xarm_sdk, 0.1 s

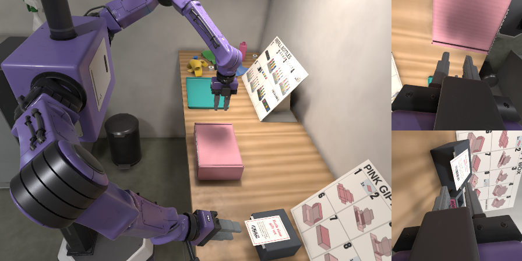R 512 -373 959, 90 12 -42, 42 6 91, 30. L 538 114 1027, 0 0 -100, -100 -1 0, 28. Base. Camera 341 -711 1632, 10 74 -66, 100 -6 7
right.set_servo_cartesian([511.9, -372.8, 958.9, 115.0, 0.0, 97.5])
right.set_gripper_position(273)
left.set_servo_cartesian([538.4, 114.0, 1027.4, -179.8, -0.2, -89.6])
left.set_gripper_position(255)
base.move(0.0, 0.0, 0.0)

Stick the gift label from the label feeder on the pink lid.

right.set_servo_cartesian([521.8, -369.9, 951.7, 115.0, 0.0, 97.6])
left.set_servo_cartesian([538.5, 114.3, 1027.3, -179.8, -0.2, -89.6])
base.move(0.1, 0.0, 0.0)
